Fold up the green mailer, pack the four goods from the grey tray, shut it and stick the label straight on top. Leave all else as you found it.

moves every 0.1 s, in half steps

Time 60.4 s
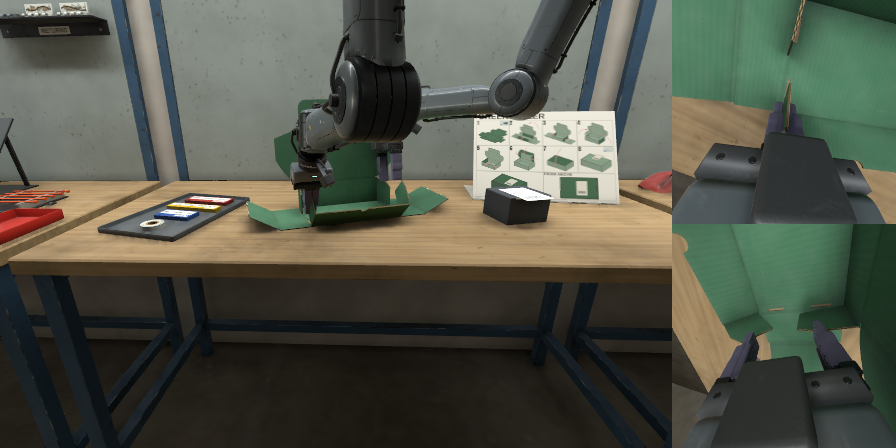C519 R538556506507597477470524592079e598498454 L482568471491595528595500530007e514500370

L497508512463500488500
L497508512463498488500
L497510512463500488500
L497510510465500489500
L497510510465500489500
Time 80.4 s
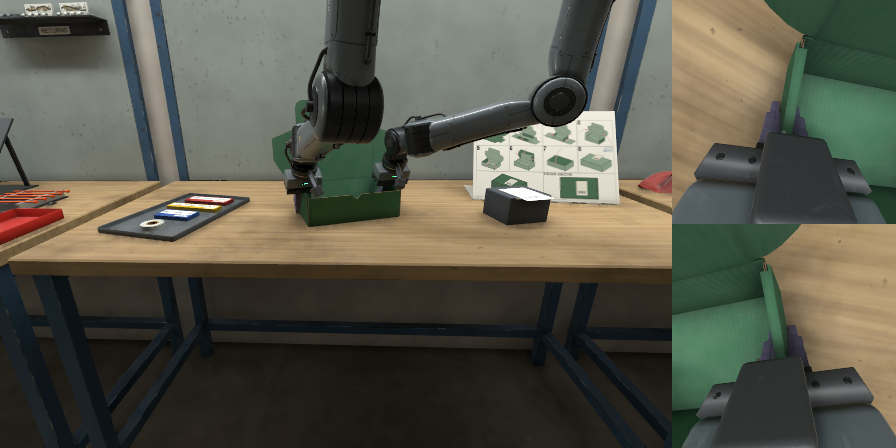C519 R534574513486589543595500530014e615502447 L473574494486589544595500531014e505502385

hold
hold
L503522490
hold
R507522493
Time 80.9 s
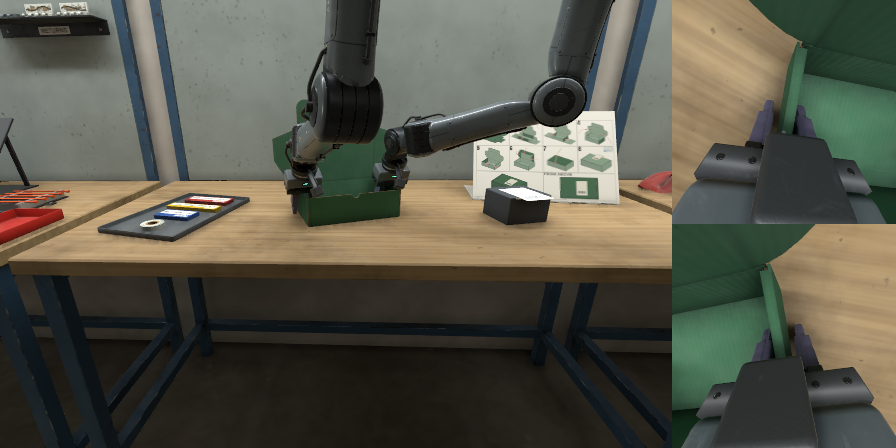C519 R534574513486589542595501530030e615502447 L473574494486589543595500531031e505502386

R507524493507500495500 L503524492503500506500
R509526493509500491500 L503526492501500510500
R509526495509500489500 L501526490501500512500
R509526495509500489500 L501526492503500512500
R507524495511500493500 L503526492503502508500
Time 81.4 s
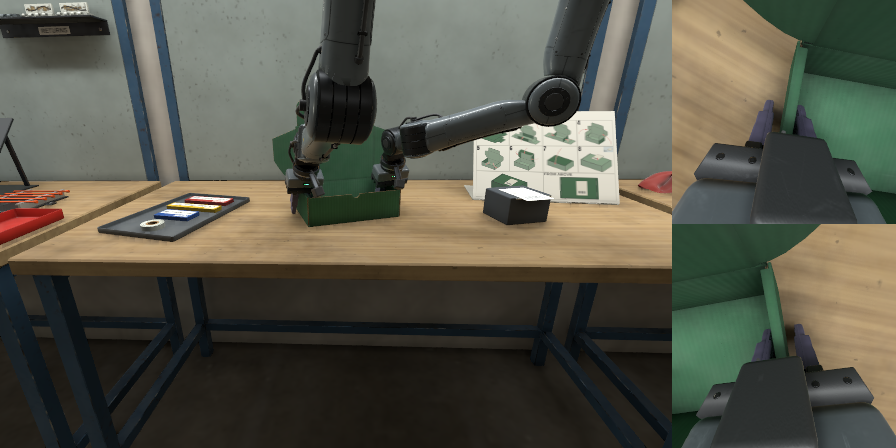C519 R535575513492590543595494531030e613502450 L472575493480589541595508531031e503501385

R505522494 L505522492
R505504492508502499500 L505504492506500501500
R503484492504502500503 L507484493504500498503
R501468490494502499500 L509468491494500495500
R499456494480502498500 L506456497483498490500
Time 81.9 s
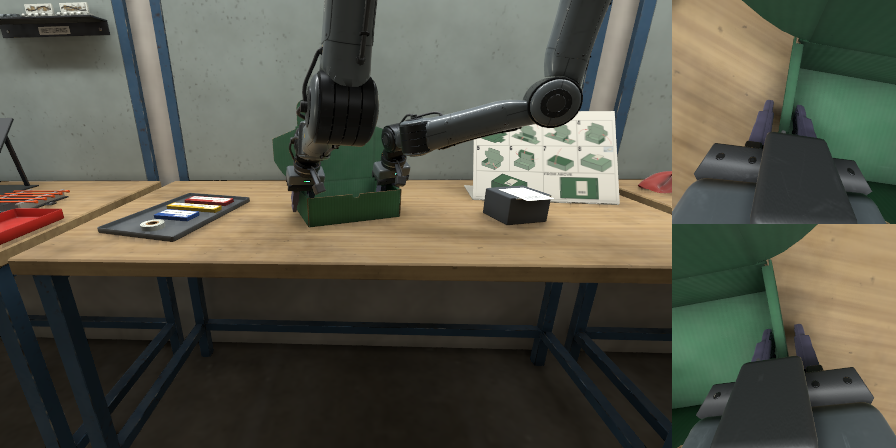C519 R535571511493591541595493531030e613502451 L473571491482591538595507530031e503502384

R496454498472502495500 L504456498475498488500
R499458490470502495500 L505458494471498487500
R499460486468502495500 L507458491471498485500
R499458488468502495500 L507456491471500485500
R499456490468502495500 L507456491469500485500
